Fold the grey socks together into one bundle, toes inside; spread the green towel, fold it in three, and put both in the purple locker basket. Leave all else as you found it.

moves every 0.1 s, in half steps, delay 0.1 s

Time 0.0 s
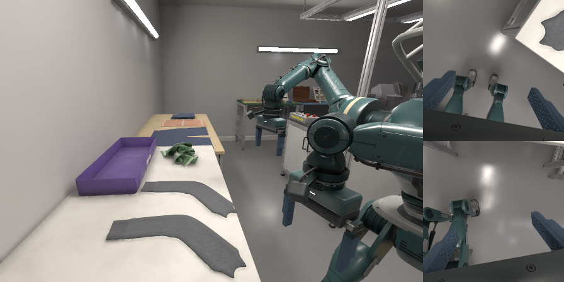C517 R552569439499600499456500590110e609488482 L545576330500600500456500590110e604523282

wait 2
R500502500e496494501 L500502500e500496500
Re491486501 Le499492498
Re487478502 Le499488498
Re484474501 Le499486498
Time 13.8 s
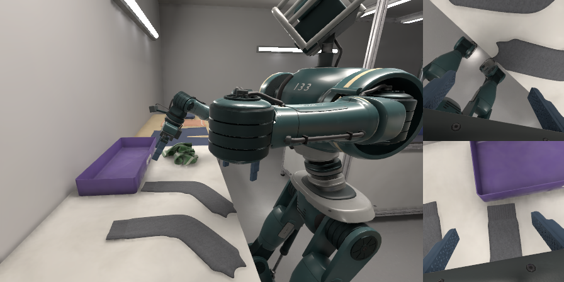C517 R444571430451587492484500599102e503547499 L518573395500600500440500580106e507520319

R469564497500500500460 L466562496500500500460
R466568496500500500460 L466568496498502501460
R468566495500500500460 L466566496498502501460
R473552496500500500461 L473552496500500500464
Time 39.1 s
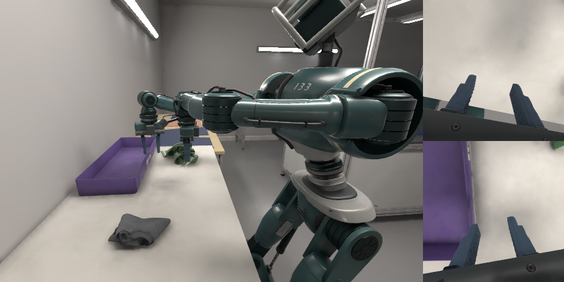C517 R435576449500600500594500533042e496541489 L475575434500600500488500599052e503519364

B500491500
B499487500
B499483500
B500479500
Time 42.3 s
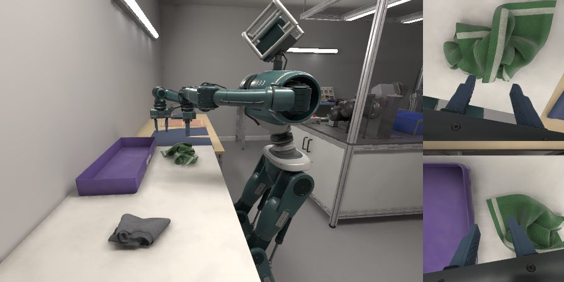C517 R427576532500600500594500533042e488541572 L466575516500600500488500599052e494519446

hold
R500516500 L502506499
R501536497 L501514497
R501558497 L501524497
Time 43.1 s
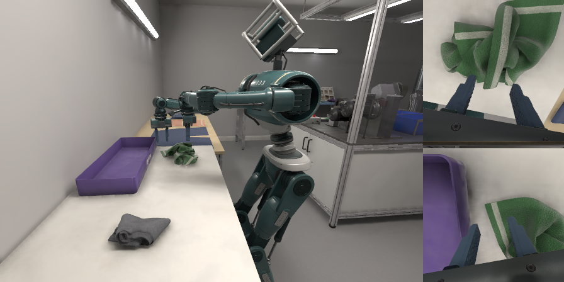C517 R427594531500600500594500533042e490549570 L467582515500600500488500599052e494523445

R501556497 L501528497
R499544498 L501530497
R499534498 L502528499
R500518500 L500518500
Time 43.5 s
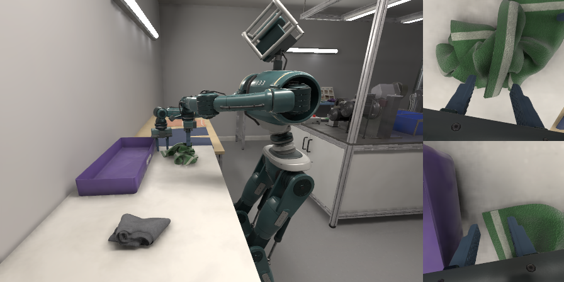C517 R427605530501600500594499533042e491552568 L467589514500600500488500599052e494527444

hold
hold
hold
R500506500498500501460 L500500500500500500460
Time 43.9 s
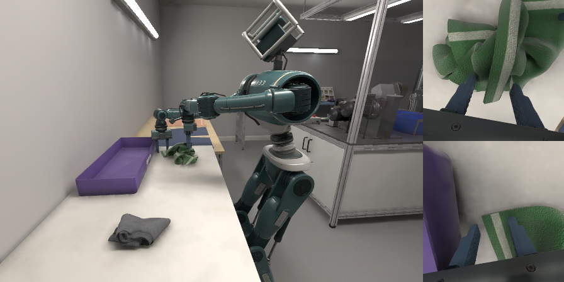C517 R427606530500600500594499533042e491552568 L467590514500600500488500599052e494527444

R500506500498500501460 L498500501500500500460
R500506500498502501463 L498500501500500500460
L500500500500500500490
L500500500500500500490
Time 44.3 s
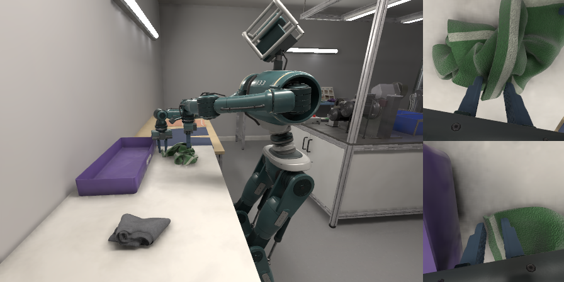C517 R427606530500600500594500533015e492553568 L467590514500600500488500599024e494527444

L497500499500500500490
L498500501500500500490
L500500500500500500492
L500500500500500500494
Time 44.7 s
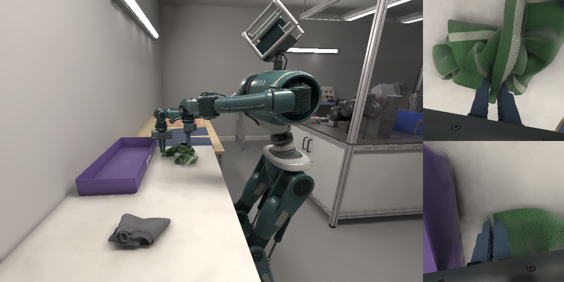C517 R427606530500600499595500533004e492553569 L467590514500600500488500599011e494527444

L497500499500500500494
L498500501500500500495
L500502500500500500495
L500502500502500499495
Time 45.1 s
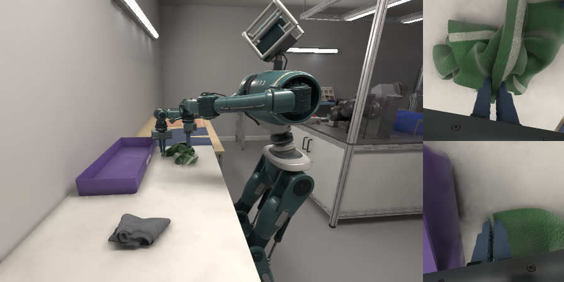C517 R427606530500600499595500533004e492553569 L467590514500600500488500599009e494527444

hold
hold
hold
hold
R499488503 L498482501
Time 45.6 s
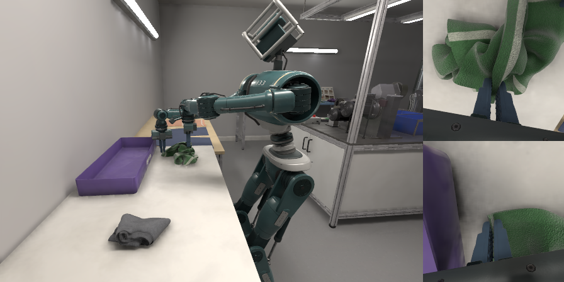C517 R427606530500600499595500533004e492553569 L467590514500600500488500599008e494527444

R499464503 L498460501
R500434500e489470512 L500434500e495458496
R500414500503498501500 L503418501
R501400502503492501500 L503406505503500501500
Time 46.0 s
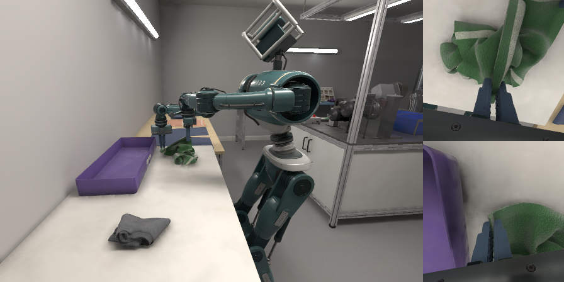C517 R427594530499600500594500533004e490548571 L467577514500600500488500599008e493520443

R501396502504486502500 L507404510504500499500
R499396503508478504500 L510408515507498500500
R499402503511470505500e485436510 L516416520510500500500
R499410506512466504500e486422515 L518426524511500502500
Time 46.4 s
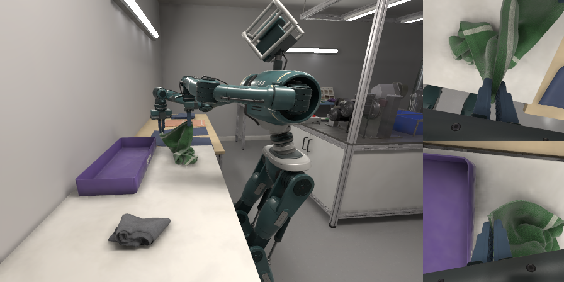C517 R427572531496600505588501547004e487537572 L469558517500600506488494599008e494511443

R499418506513464505500e491422516 L518434524511500502500
R501424504512464507500e495428513 L517438525513500501500
R499426506511466505500e497428509 L517440525514500503500
R498426504511466505500e500428507 L518440524514500503500e503488501
